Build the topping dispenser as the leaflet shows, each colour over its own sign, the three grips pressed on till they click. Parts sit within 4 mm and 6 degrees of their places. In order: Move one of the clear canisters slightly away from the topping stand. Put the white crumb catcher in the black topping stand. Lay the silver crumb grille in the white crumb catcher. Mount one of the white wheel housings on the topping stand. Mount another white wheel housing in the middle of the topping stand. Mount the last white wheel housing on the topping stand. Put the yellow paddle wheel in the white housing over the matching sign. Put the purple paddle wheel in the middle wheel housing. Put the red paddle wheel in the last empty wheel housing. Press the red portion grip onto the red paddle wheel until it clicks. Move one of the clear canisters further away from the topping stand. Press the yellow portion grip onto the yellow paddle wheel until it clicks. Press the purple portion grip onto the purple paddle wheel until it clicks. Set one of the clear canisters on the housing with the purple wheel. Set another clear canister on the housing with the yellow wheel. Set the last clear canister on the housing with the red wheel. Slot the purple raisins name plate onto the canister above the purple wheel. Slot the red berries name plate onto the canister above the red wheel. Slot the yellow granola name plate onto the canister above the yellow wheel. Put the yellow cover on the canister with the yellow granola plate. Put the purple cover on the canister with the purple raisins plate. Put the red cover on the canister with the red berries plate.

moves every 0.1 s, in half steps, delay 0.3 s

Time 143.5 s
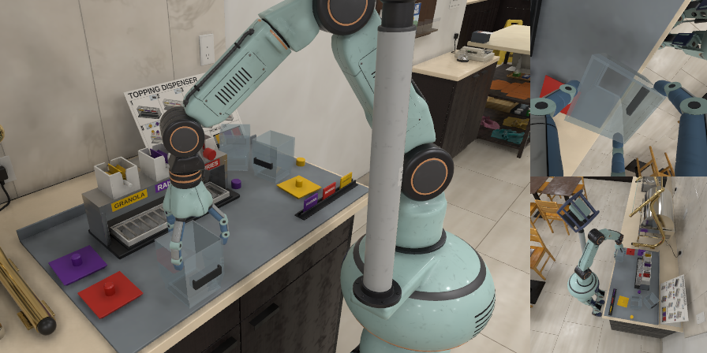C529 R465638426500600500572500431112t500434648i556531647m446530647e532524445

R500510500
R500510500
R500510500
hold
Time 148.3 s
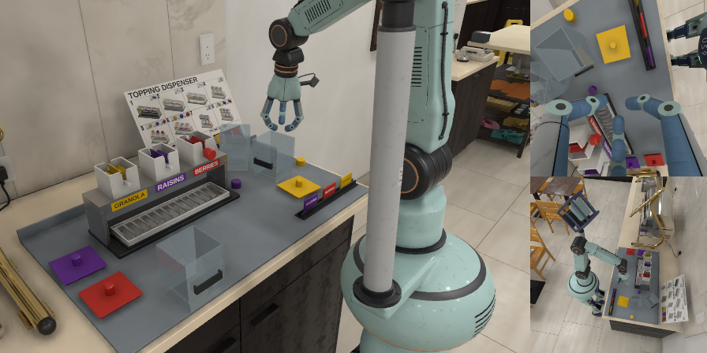C529 R515611524496599512490511401023t500476643i515508641m485508641e571511459

R547540611506532505500
R543550609504530505500
R539564605504530506500
R533578598504530506500
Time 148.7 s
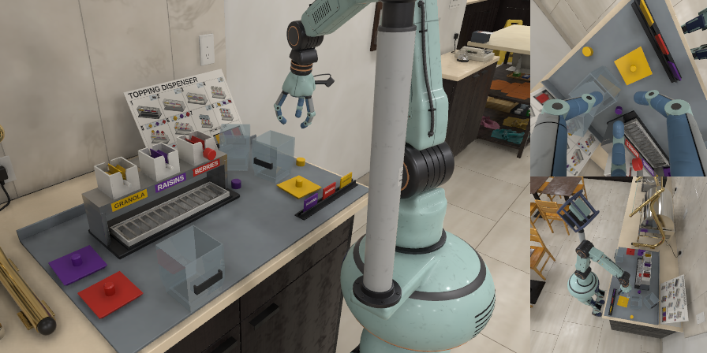C529 R526616548495599515466512407052t500466646i529517646m471517646e566513470

R526590585504526505500
R517602572504524505500
R508608556504522505500
R500612540504520505500
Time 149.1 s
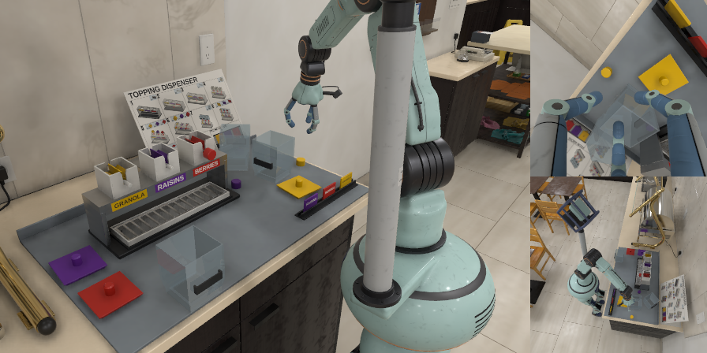C529 R534631570494598518446512417053t500465646i530517646m470517646e562520488

R495600527503514504500
R494580520503510504500
R495550511
R498522504502504501500
